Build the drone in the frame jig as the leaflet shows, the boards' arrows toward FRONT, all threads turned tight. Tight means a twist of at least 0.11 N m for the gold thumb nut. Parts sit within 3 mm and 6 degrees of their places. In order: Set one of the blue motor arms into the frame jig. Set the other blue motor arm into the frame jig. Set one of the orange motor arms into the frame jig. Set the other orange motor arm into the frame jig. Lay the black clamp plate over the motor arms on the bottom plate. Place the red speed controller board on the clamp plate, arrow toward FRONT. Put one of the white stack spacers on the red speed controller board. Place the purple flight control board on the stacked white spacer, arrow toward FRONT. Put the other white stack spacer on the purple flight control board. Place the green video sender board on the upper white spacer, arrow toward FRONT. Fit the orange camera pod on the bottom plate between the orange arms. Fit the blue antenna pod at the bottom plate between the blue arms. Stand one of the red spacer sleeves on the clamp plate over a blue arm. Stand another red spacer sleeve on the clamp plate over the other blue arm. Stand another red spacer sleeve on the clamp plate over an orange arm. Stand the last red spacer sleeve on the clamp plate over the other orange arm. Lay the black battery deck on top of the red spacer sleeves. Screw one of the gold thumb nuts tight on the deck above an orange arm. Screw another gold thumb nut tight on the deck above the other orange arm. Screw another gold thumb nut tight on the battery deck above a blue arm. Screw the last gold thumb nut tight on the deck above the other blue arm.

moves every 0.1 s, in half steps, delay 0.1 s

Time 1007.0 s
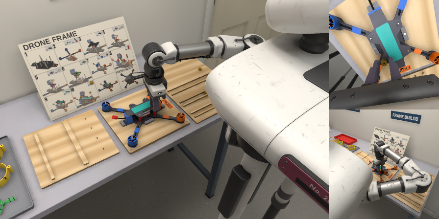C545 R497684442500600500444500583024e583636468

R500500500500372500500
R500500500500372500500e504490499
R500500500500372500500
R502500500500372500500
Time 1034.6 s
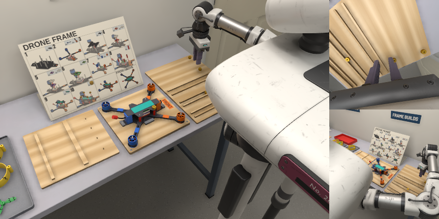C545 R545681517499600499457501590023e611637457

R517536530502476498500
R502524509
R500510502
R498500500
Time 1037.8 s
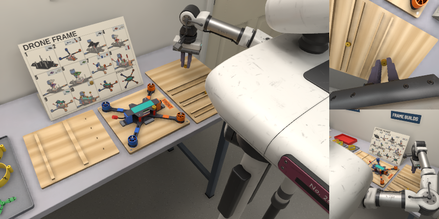C545 R525678496500600501401500514015e605633459

R413502402500414500500e449496523
R413502402498414500500e440500525
R413500402498414500500e434504526
R415500404500414500500e424508526
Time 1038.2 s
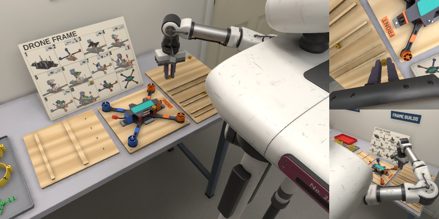C545 R507678476500600500411500454015e594632464

R420500409500418500500
R432506422500430502500
R445510438498446502500
R466518463500466500500
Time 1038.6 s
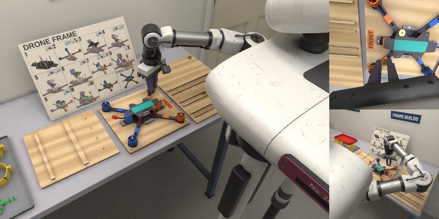C545 R491679459499600501447500415015e579634468

R483520481500484500500
R495516493
hold
R500500500500500500500
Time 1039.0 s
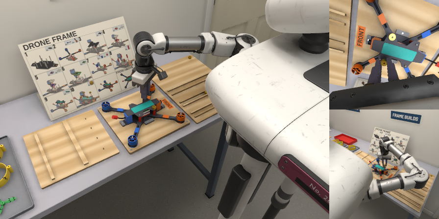C545 R488682455499600500457500410015e577635469

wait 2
R500502502
R497504504
R498508502
R500508500
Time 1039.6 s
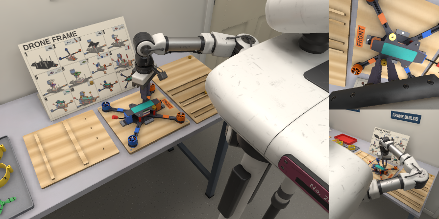C545 R488683455499600500457500410015e577636469

R500510500
R500508500
R500506500
hold
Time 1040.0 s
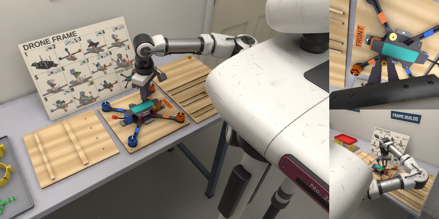C545 R488684455499600501457500410015e577636469

R500504500
hold
R500504500500504500500
R500504500500522500500
R500504500498548500500
R500506500498582500500
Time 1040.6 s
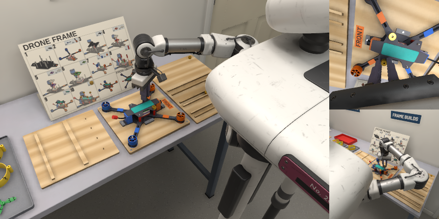C545 R488684455499600501448500414015e577636469

R500506500500608500500
R500504500500620500500
R500504500500624500500
R500506500500624500500
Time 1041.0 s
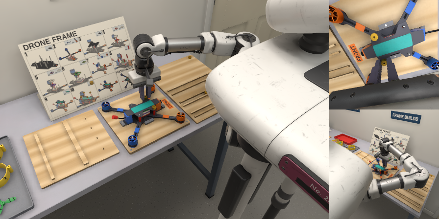C545 R488684455500600500404500471015e577632468

R500506500500624500500
R500504500500624502500
R500504500500624502500
R500504502500622500500
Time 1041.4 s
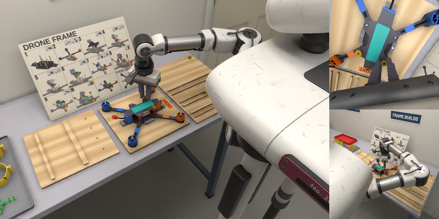C545 R488684455499600501415499553015e578627468

R500504502498622500500
R500504502500624500500
R500504502500624500500
R500504502500624500500e501476494
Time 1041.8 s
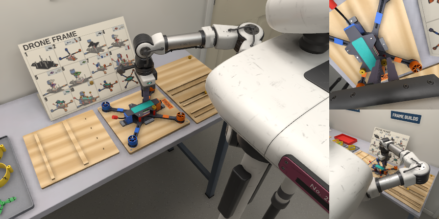C545 R487684455499600500484500599015e577622466

R502504502500624500500
R502504502500624500500
R502504502500624500500
R502504502500624500500e500474492
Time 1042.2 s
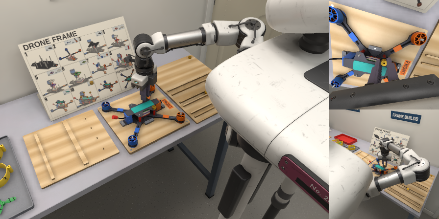C545 R487684455499600500564501577015e577616465

R502504502500624500500e500502500
R502504502500624500500
R502504500500624500500e498498500
R502504500500624498500e499508504
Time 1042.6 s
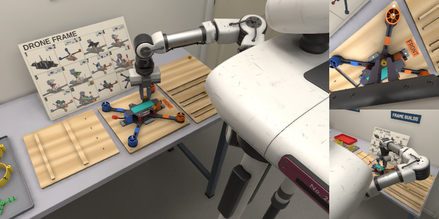C545 R487684455499600500599501513015e578615464

R502504500498620498500
R502504500498600500500
R502504500500570500510
R502504500500516500509
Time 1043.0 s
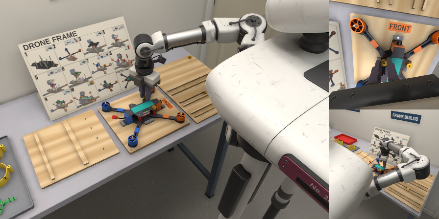C545 R488684455499600500575501433015e577613464

R502504500500464498500
R500504500500418498500
R500504500500390500500e500540512
R500500500500376500500
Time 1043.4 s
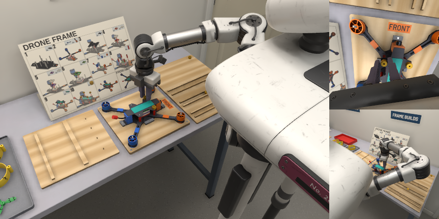C545 R488685455500600500591500460024e577617465

R500498500500372500500
R498498500500372500500
R498500500500372500500
R500500500502372500500
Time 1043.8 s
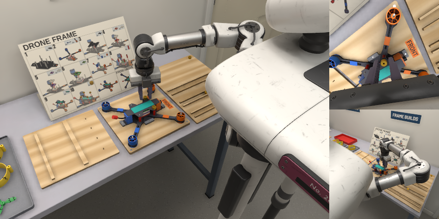C545 R488685455499600500594501535024e578622467

R500498500502372500500
R500498500500372500500
R500498500500372500500e497532506
R500500500500372500500
